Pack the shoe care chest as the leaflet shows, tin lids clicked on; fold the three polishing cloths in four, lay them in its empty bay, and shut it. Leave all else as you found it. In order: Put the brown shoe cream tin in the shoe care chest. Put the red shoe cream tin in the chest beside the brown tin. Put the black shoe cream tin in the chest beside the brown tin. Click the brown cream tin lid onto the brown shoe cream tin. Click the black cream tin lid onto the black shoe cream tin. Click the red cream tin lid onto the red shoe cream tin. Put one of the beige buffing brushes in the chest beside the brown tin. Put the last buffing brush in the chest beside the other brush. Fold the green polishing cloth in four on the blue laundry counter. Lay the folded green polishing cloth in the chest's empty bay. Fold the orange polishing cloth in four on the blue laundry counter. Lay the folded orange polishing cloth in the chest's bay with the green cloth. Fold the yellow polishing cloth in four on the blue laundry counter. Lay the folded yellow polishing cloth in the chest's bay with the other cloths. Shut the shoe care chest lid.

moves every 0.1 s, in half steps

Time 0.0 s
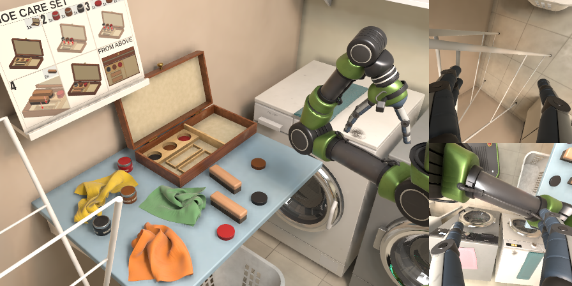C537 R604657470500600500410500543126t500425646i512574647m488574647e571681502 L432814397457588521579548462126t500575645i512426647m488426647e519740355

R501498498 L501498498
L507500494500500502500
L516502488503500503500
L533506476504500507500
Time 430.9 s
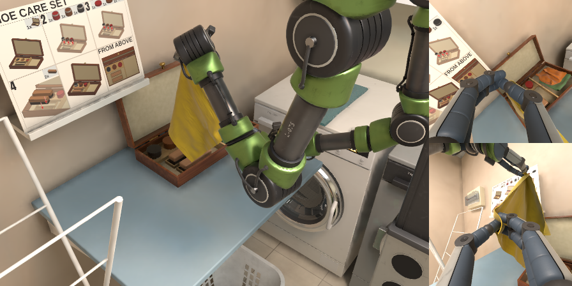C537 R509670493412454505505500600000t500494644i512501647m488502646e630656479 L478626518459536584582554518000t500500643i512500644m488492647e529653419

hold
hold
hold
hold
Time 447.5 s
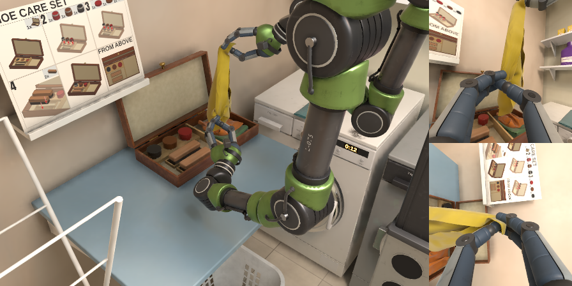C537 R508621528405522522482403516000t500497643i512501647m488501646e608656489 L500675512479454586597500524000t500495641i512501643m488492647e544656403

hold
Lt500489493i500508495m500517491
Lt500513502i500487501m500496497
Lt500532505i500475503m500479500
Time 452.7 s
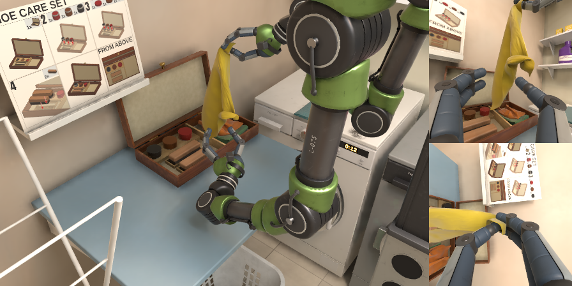C537 R508621528405522522482403516000t500497643i512501647m488501646e608656489 L502680504479454586597500524050t500534645i512468646m488467647e546656401

hold
hold
hold
hold
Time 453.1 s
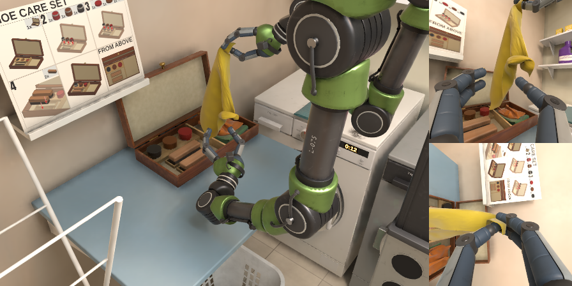C537 R508621528405522522482403516000t500497643i512501647m488501646e608656489 L502680504479454586597500524050t500534645i512468646m488467647e546656401

hold
hold
hold
hold
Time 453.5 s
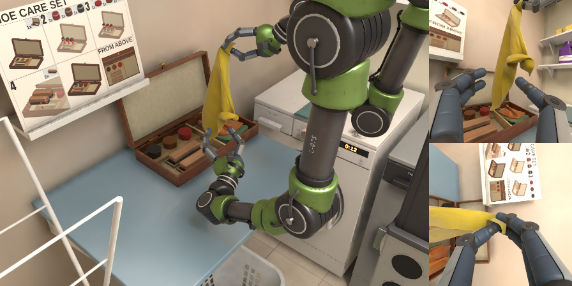C537 R508621528405522522482403516000t500497643i512501647m488501646e608656489 L502680504479454586597500524050t500534645i512468646m488467647e546656401

hold
hold
hold
hold
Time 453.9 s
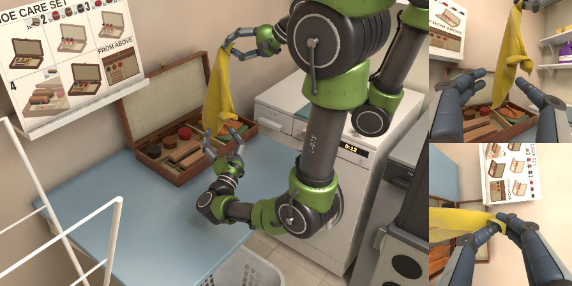C537 R508621528405522522482403516000t500497643i512501647m488501646e608656489 L502680504479454586597500524050t500534645i512468646m488467647e546656401

hold
hold
hold
hold
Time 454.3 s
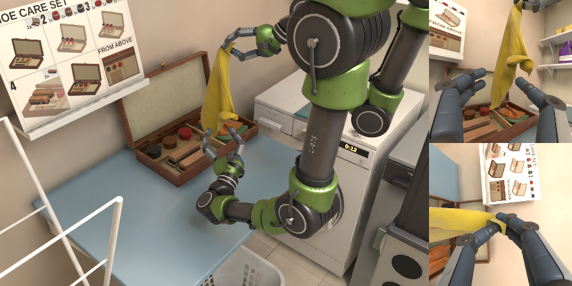C537 R508621528405522522482403516000t500497643i512501647m488501646e608656489 L502680504479454586597500524050t500534645i512468646m488467647e546656401

hold
hold
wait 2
Li500501500m500501500
R504498501500504500500 L503500497t500491500i500505500m500509500
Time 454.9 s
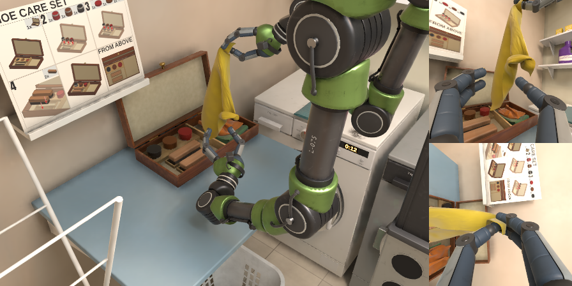C537 R508621528405522522482403516000t500497643i512501647m488501646e608656489 L502680504479454586597500524050t500534645i512468646m488467647e546656401

R505498503500510500500 L505500497500500498500t500490500m500510500
R508498506500520500500 L510500498499500496500t500495500i500505500m500505500
R511498510500528500500 L512498497497500495500t500496500i500505500m500504500
R511498514500534500500 L514498497496498493500i500505500
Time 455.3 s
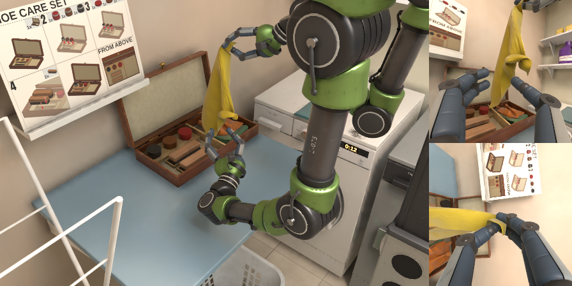C537 R508621529407522531483403518000t500497643i512501647m488501646e609656488 L503681504478455586597498524036t500527645i512473646m488475647e546656400

R514498515500538500500 L515498494494498491500t500496499i500502499m500503499
R512498518502542500500 L517500494493498489500t500487496i500508498m500510497
R513498520502544500500 L519500493493498489500t500496499i500503499m500503499
R513498520500546500500 L519500495493498489500t500491497i500508498m500507498
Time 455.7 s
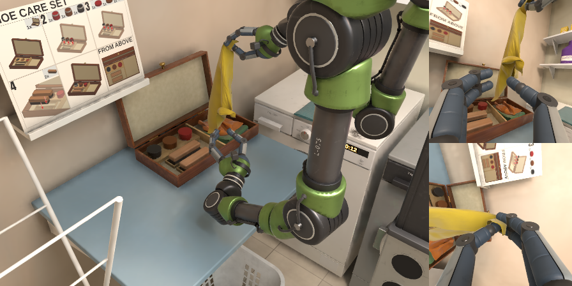C537 R511621533417522551487403521000t500497643i512501647m488501646e608656487 L505681503474459588597494525020t500517643i512479645m488481645e550656396

R513498520500546500500 L518498498493498489500t500507503i500498502m500496502
R513498520500546500500 L517496502493498487500t500506502
R512500518500544500500 L518496506492498485500m500495502
R512498518500540500500 L519492510492498485500
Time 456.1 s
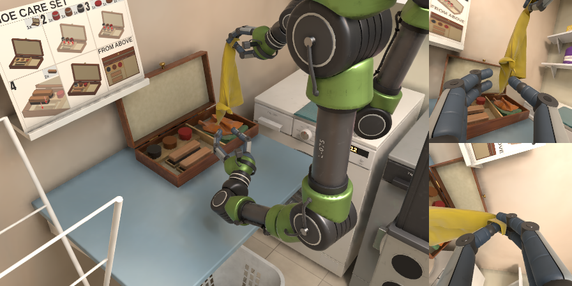C537 R513621537433522571493403523000t500497643i512501647m488501646e605655487 L508681504470465589596488527027t500523645i512478647m488478647e552656392

R510498516500536500500 L520490516490498484500i500499500
R509498512500530500500 L521490518490498482500
R506498509500522500500 L519488518490496482500
L519490518490496482500
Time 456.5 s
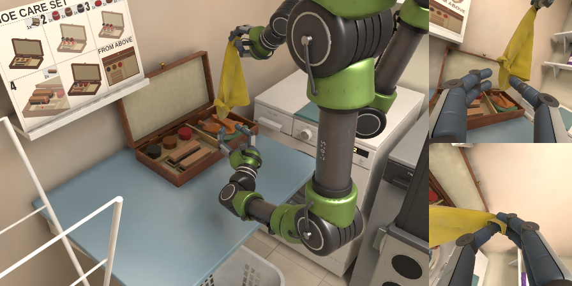C537 R514621540447522582497403524000t500497643i512501647m488501646e601655487 L511680507466474590593480529029t500523645i512477647m488478647e554655388

L519488520489496480500
L519488520489498480500
L519488520490498482500
L518490516490498484500
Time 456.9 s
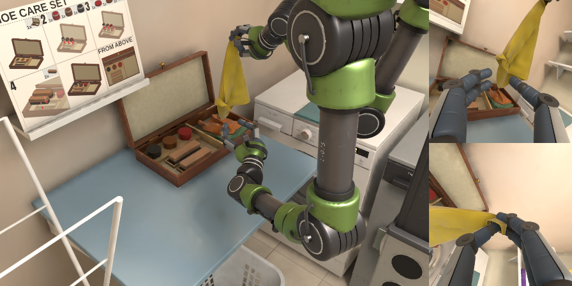C537 R514621540449522583498403524000t500497643i512501647m488501646e600654487 L513678510462483591590471533029t500523645i512477647m488478647e554655384

L516490515490498486500
L513494511493498487500
L508494508
hold
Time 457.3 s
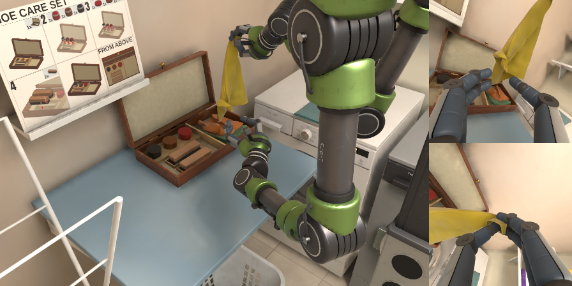C537 R514621540449522583498403524000t500497643i512501647m488501646e600654487 L515677512460490591588467535029t500523645i512477647m488478647e553654382

hold
hold
hold
hold
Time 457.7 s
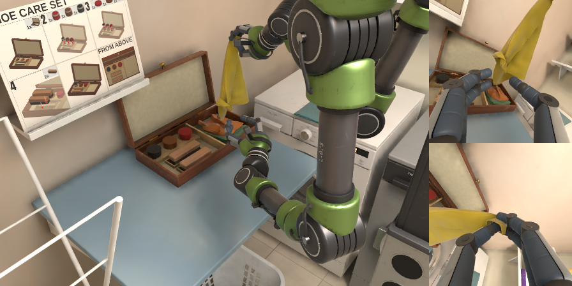C537 R514621540449522583498403524000t500497643i512501647m488501646e600654487 L515677513460491591587466535029t500523645i512477647m488478647e553654382

hold
hold
hold
hold
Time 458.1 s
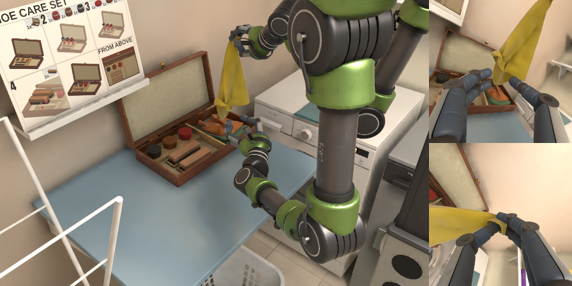C537 R514621540449522583498403524000t500497643i512501647m488501646e600654487 L515677513460491591587466535029t500523645i512477647m488478647e553654383

hold
hold
hold
hold
